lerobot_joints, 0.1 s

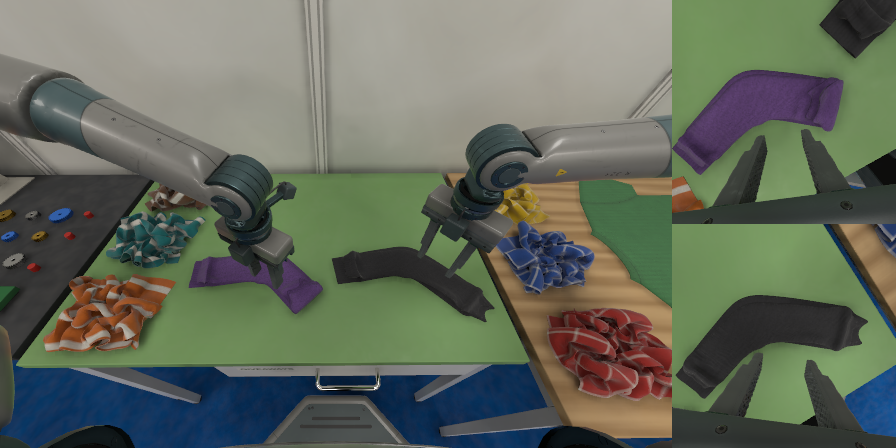R joints 104 51 -104 137 -87 80 -50, 431 -217 920, 2 2 -100, -70 -71 -3, 57. L joints 110 32 -115 139 88 -74 76, 409 150 895, 6 8 -100, -47 -88 -10, 47. Torso joints 648. Base. Head 0 48. Camera 134 -1 1371, 67 0 -75, 0 -100 0
{"right_j1.pos": 104.3, "right_j2.pos": 50.6, "right_j3.pos": -104.1, "right_j4.pos": 136.8, "right_j5.pos": -87.1, "right_j6.pos": 80.1, "right_j7.pos": -50.4, "right_grip.pos": 44, "left_j1.pos": 109.7, "left_j2.pos": 32.1, "left_j3.pos": -114.8, "left_j4.pos": 139.4, "left_j5.pos": 88.1, "left_j6.pos": -73.7, "left_j7.pos": 76.4, "left_grip.pos": 37, "t1.pos": 647.9, "forward.pos": 0.0, "left.pos": 0.0, "turn_left.pos": 0.0, "pan.pos": 0.1, "tilt.pos": 48.0}

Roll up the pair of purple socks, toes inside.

{"right_j1.pos": 104.5, "right_j2.pos": 56.0, "right_j3.pos": -104.9, "right_j4.pos": 137.5, "right_j5.pos": -87.2, "right_j6.pos": 81.9, "right_j7.pos": -55.1, "right_grip.pos": 44, "left_j1.pos": 107.8, "left_j2.pos": 24.6, "left_j3.pos": -113.5, "left_j4.pos": 139.1, "left_j5.pos": 86.3, "left_j6.pos": -73.7, "left_j7.pos": 76.8, "left_grip.pos": 37, "t1.pos": 647.8, "forward.pos": 0.0, "left.pos": 0.0, "turn_left.pos": 0.0, "pan.pos": 0.1, "tilt.pos": 48.0}
